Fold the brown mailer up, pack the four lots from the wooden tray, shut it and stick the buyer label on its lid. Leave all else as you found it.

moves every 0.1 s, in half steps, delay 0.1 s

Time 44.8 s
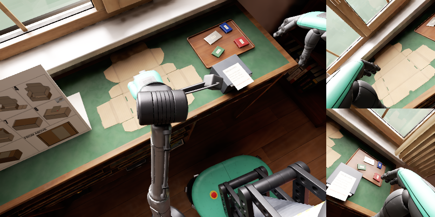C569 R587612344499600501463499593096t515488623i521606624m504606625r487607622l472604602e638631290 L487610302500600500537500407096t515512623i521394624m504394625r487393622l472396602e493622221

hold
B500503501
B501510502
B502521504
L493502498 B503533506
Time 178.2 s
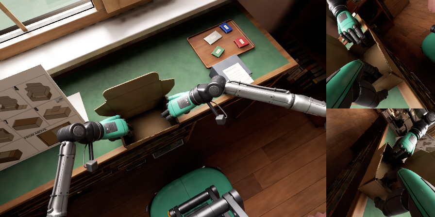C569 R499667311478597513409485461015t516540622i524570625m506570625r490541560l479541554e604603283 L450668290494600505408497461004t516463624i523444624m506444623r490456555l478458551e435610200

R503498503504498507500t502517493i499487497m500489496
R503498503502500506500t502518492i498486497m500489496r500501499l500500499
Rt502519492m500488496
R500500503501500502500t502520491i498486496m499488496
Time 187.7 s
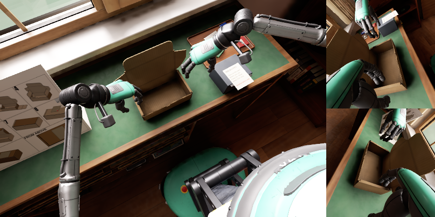C569 R525644346500600501401500487072t515504625i524591625m507591625r490542564l479539558e625594322 L461646312507600494429501429033t515478624i524429625m506429625r490461564l478460558e447604218

R577482555500554500500r500499501 L472474466489452483500r500499501
R548494580499552498500r500499501l500500501 L473478473492452481500
R521502600499550498500r500499501 L475484479493454480500
R506508613500550500500 L476486484496454480500
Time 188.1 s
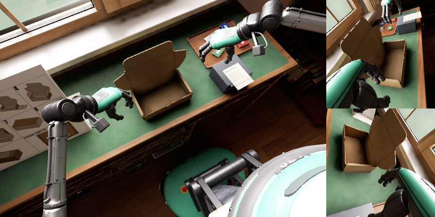C569 R539641361500600500404500528071t515504625i524590625m507590625r490540565l479539560e638588319 L456640304524597493461503408033t515478624i524429625m506429625r490460566l479460559e444601205

R504508614502552499500 L476486484498454478500
R506508613502552499500 L477486482498454478500
R507510611503550500500 L479486481496454477500
R512520608503546500500 L477484482495454478500
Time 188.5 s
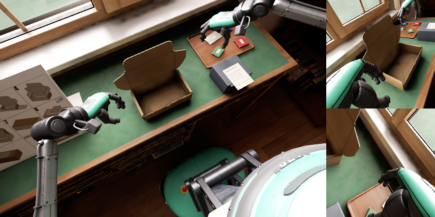C569 R540643381500600499417501556071t515504625i524590625m507590625r490540566l479539560e632589322 L453637302537593500488505401033t515478624i524429625m506429625r490460566l479460559e445599197

R518532602502540499500 L477486482498454478500
R526544596502532499500 L477486482498454478500
R531550586502524499500 L480488483496456480500
R522536554503514500500 L488490489497472487500
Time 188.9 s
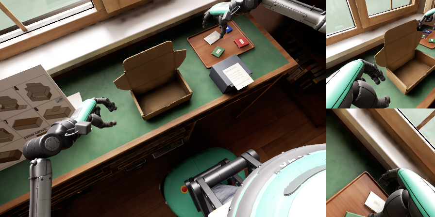C569 R545651403500600499436501577071t515504625i524590625m507590625r490540566l479539560e619592325 L448634298550586514525501403033t515478624i524429625m506429625r490460566l479460559e447596186

R508516522
hold
R499500498502500499500
hold
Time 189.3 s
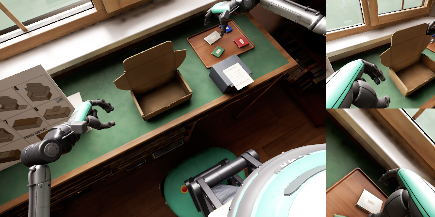C569 R546653406500600500438500578071t515504625i524590625m507590625r490540566l479539560e618593325 L448633298551585516529500404033t515478624i524429625m506429625r490460566l479460559e447595185

hold
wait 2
R502498499 L502498496
hold
hold
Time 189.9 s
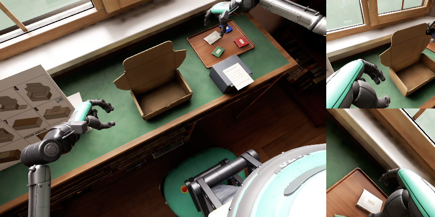C569 R546653406500600500438500578071t515504625i524590625m507590625r490540566l479539560e618593325 L448633298551585516529500404033t515478624i524429625m506429625r490460566l479460559e447595184

R502500499
hold
hold
R507532505t500502500i500499500m500499500
R511564509t500508500i500496500m500496499r500500499l500500499
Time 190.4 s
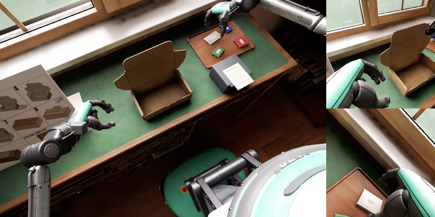C569 R546654407500600500438500578071t515504625i524590625m507590625r490540566l479539560e618593325 L448633298551585516529500404033t515478624i524429625m506429625r490460566l479460559e447595184

R511568507t500503500i500498500m500498500r500501500l501500500e477512498
R504546505t500498500i500501500r500500501
R501532502i500501500m500501500r500500501
R499530498i500501500m500501500
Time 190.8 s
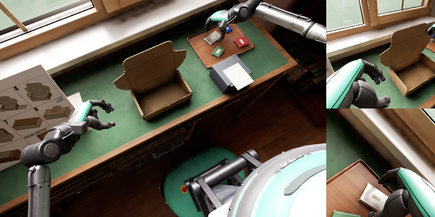C569 R548664408500600500438500578067t515506625i524589625m507588625r490540566l479539560e614595325 L448633298551585516529500404033t515478624i524429625m506429625r490460566l479460559e447595184

R499518498
hold
hold
hold
Rt500502500i500497500m500497500
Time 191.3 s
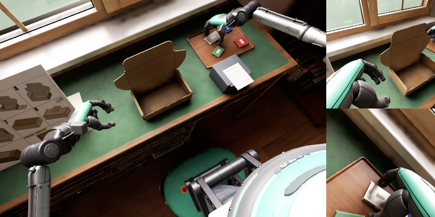C569 R547668407500600500438500578069t515505625i524589625m507589625r490540566l479539560e612596324 L448633298551585516529500404033t515478624i524429625m506429625r490460566l479460559e447595184

Rt500504500i500495500m500495500
Rt500504500i500495500m500495500
Rt500504500i500495500m500495500
Rt500504500i500495500m500495500
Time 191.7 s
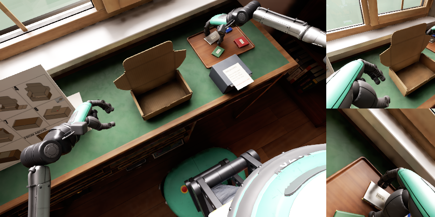C569 R547668407500600500438500578060t515509625i524584625m506584625r490540566l479539560e612596324 L448633298551585516529500404033t515478624i524429625m506429625r490460566l479460559e447595184

Rt500504500i500495500m500495500
Rt500504500i500495500m500495500
Rt500504500i500495500m500495500
Rt500504500i500495500m500495500
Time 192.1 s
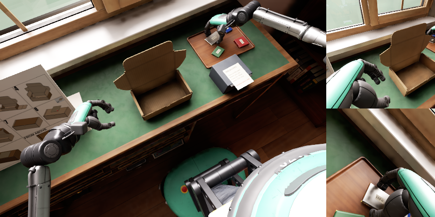C569 R547668407500600500438500578049t515513625i524577625m506578625r490540566l479539560e612596324 L448633298551585516529500404033t515478624i524429625m506429625r490460566l479460559e447595184

Rt500504500i500495500m500495500
Ri500499500m500499500
Rt501511499i500497500m500497499r500500498l500500498
Rt501517497i499494499m500494498r500500497l500500497
Rr500500497
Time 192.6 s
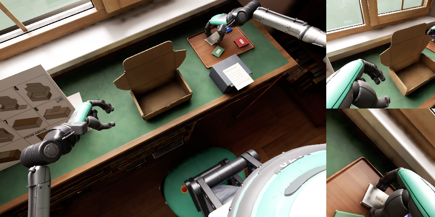C569 R547668407500600500438500578045t515515625i524575626m507575626r490540566l479539559e612596324 L448633298551585516529500404033t515478624i524429625m506429625r490460566l479460559e447595184

Rt500508499i500496499m500496499r500500497l501500497
Rt500504500i500497500m500496500r500500497l500500498
Rt500505500i500497500r500501498l500501498
Rt500506499i500496499m499496499r500501498
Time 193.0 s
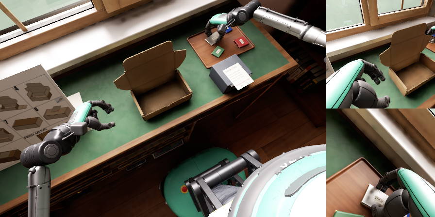C569 R547667407500600500438500578035t515521624i523571625m507572625r490540561l479539555e612596324 L448633297551585516529500404033t515478624i524429625m506429625r490460566l479460559e447595184

Rt501508498m499496499l500501499
Rt501509498i500497499m500495499r500501498l500501499
Rt501511498i500497500l500501499
hold
Rt501513497i499496499m500494498r499501498l500500499
hold
R502504499t501515497i499495499m499493498l500501498
R502494499
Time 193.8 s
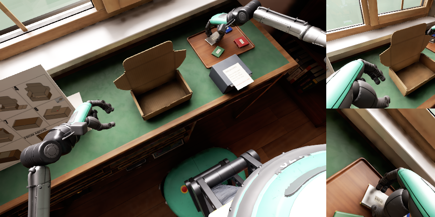C569 R547667408500600501438499578034t515521624i523569624m506571625r490542557l478541552e613596324 L448633297551585516529500404033t515478624i524429625m506429625r490460566l479460559e447595184

R502480499
R500470500
R500466500r500501499
R500478500
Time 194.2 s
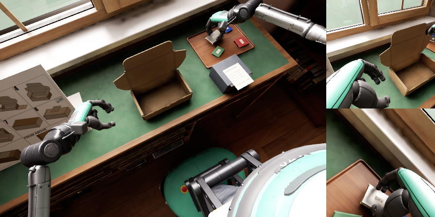C569 R548663407500600500438500578034t515522624i523569625m506572625r490542557l478542551e614595325 L448633298551585516529500404033t515478624i524429625m506429625r490460566l479460559e447595184

R500488500
hold
hold
hold
R500516500
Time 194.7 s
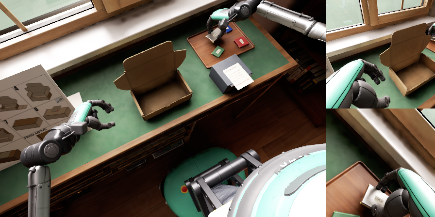C569 R548661407500600500438500578034t515522624i523569625m506572625r490543556l478542551e615594325 L448633298551585516529500404033t515478624i524429625m506429625r490460566l479460559e447595184

R500532500
R500534500
R500518500
R500508500t501509498i500494499m500493499
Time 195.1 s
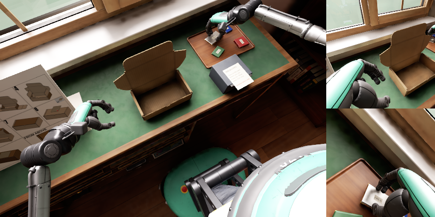C569 R548666408500600500438500578021t516530622i523566624m506567624r490543556l478542551e613596324 L448633298551585516529500404033t515478624i524429625m506429625r490460566l479460559e447595184

Ri500495499
Rt499493504i501501502m501501503r500497510l501497509
Rt498494504i501502502m501500503
Rt499497503i501501502m500498502
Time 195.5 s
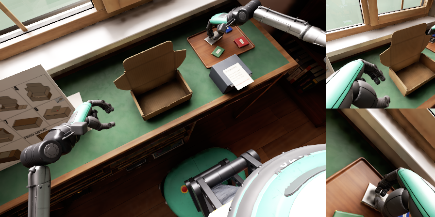C569 R548667408500600500438500578012t516534623i523561624m506562624r490541562l479540556e613596324 L448633297551585516529500404033t515478624i524429625m506429625r490460566l479460559e447595184

Rt499503501i500497501m500496501
R500500500t500505500i500495500m500495500
Rt500506500i500494500m500494500
Rt500506500i500494500m500494500
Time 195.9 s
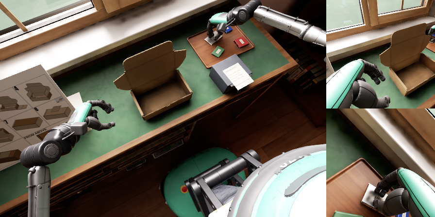C569 R547666408500600500438500578009t515535625i523560626m506558626r490540566l479539560e613596324 L448633297551585516529500404033t515478624i524429625m506429625r490460566l479460559e447595184

Rt500505500i500494500m500494500
Rt500503499i500496499m500498499
Rt501510497i499495498m500496498r500500499l500500499
R501504502t501516494i498494497m499493496r500500497l501500497 L500500503
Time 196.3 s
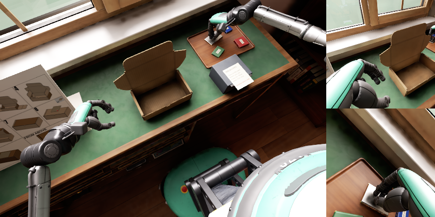C569 R547666408500600500438500578000t515541625i524552626m506552626r490540566l479539560e613596324 L448633297551585516529500404033t515478624i524429625m506429625r490460566l479460559e447595184

R500510503t502518493i498493497m499492496 L500500506
R500510503r500500497l501500497 L500500506
R501510502r500500497l501500497
hold
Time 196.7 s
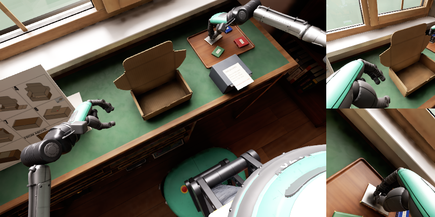C569 R547667408500600500438500578000t515544624i523551625m506550625r490540563l479539557e612596324 L448633298551585516529500404033t515478624i524429625m506429625r490460566l479460559e447595185

Rr500500497l500500498
Rl500500498
R500502503r500501497l500500498
Rl500501498
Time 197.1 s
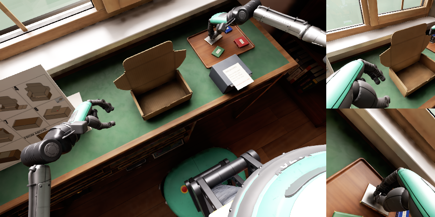C569 R547666408500600500438500578000t515544624i523551625m506550625r490540559l479539553e612596324 L448633298551585516529500404033t515478624i524429625m506429625r490460566l479460559e447595185

Rr500501498
R500502500r500501499l500501499
Rr500501499l500501499
R500500500r500501499l500501499
Rr500501499l500501499
Rr499502499
hold
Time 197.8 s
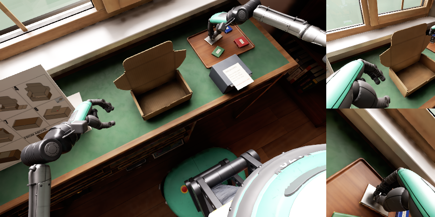C569 R547666408500600500438500578000t515545624i523551625m506550625r490543556l478542551e612596325 L448633298551585516529500404033t515478624i524429625m506429625r490460566l479460559e447595185

hold
R500502500t501509496i499498499m500498498r500500501l500500501
R502508499t500489501i502513502m501515502r500498504l501499503
R503510497t500470502i502525502m501530502r500497508l501498507
Rt500463501i503530501m500532500r500499505l501498505
Rt500466499i500525500m500527499r500500502
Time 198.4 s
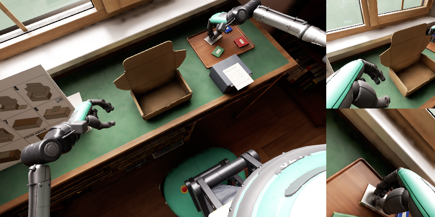C569 R547666408499600501438499578025t515528625i524566626m507570626r490541562l479540556e612596324 L448633298551585516529500404033t515478624i524429625m506429625r490460566l479460559e447595185

Ri500524498r500500502l500500502
Rt500496499i498511498m500503500
Rt500503501i499501500m500498501r500500502
Rt500504501i500495501m500497501r500500502l501500501
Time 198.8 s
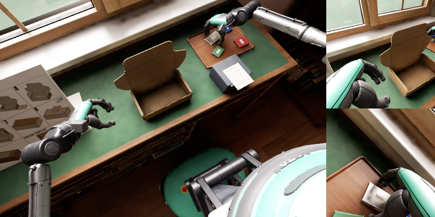C569 R548668408500600500438500578072t515503624i524591624m506589625r490541564l478539558e612596324 L448633299551585516529500404033t515478624i524429625m506429625r490460566l479460559e447595185

Ri500496501m500498500
R500498500
hold
hold
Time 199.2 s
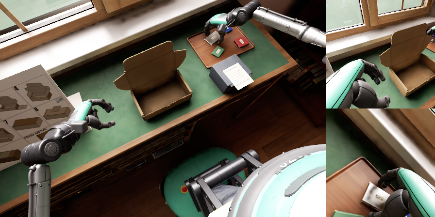C569 R548668408500600500438500578064t515507625i524586625m506586625r490541566l479539559e612596324 L448633298551585516529500404033t515478624i524429625m506429625r490460566l479460559e447595185

R500498500
R502500499
R503504500
R504508499
R504510499
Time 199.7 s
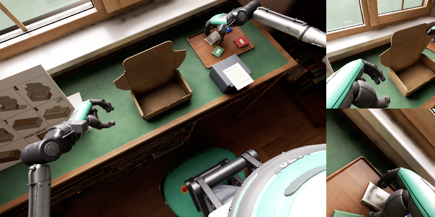C569 R548668408500600500438500578064t515507625i524586625m506586625r490541566l479539559e612596324 L448633298551585516529500404033t515478624i524429625m506429625r490460566l479460559e447595185

R503508497
R503506497500502500500
hold
Rt500503500i500498500m500498500 L501500502
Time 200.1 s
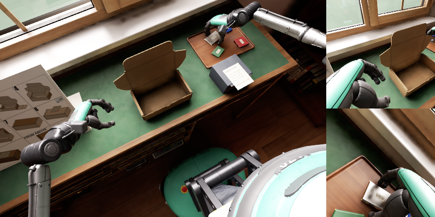C569 R548669408499600501438499579064t515507625i524586625m506586625r490541566l479539559e612597324 L448633298551585516529500404033t515478624i524429625m506429625r490460566l479460559e447595185

Rt501508500i500495500m500495500r500500498l500500498
Rt501514499i500493500m500493499r500500497
R502504499499498498500t501517499i499491500m500491499r500500497l501500497
Rt501517498i499490499m500491499r500500497
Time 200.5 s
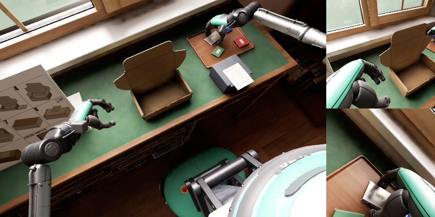C569 R548669408500600501438499579051t515515624i524582625m507581624r490541563l479539557e612597324 L448633298551585516529500404033t515478624i524429625m506429625r490460566l479460559e447595185

R502506499500498500500t500514498i499489499m500490499r500500497l501501498
R502506499500498500500i500489499m499489499r500500497l500500498
Rt500515497r500500497l500500498
R502504499499498498500l500500498
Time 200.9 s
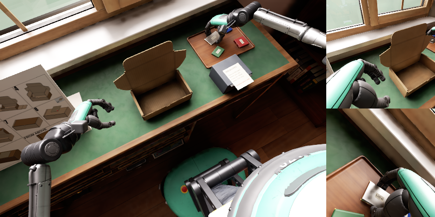C569 R548669408499600501437499578045t516518624i523578625m506578625r490541560l479540554e612597324 L448633298551585516529500404033t515478624i524429625m506429625r490460566l479460559e447595185

Rt500515497r500501497l500501498
hold
hold
Rt500516497m500491498r500501499l500501499
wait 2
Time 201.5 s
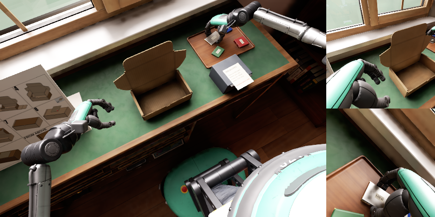C569 R548669408500600501437499577045t516518624i524578625m506578625r490542557l478541551e612597324 L448633298551585516529500404033t515478624i524429625m506429625r490460566l479460559e447595185

hold
R503502497
R503494497
R502482499
R500472500
R500472500
